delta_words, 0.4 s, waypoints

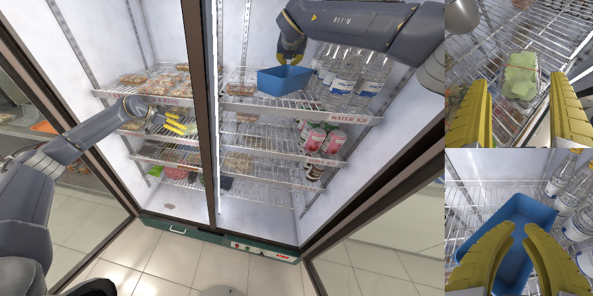R 287 126 726, 35 54 76, 91 0 -42, 15. L -218 418 671, 66 63 40, 52 0 -85, 101. Camera 475, 0 65 76, 100 0 0

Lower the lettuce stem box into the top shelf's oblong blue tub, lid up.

R right 0 close 1 L right 9 down 11 away 6 cw 1 tipleft 1 close 1
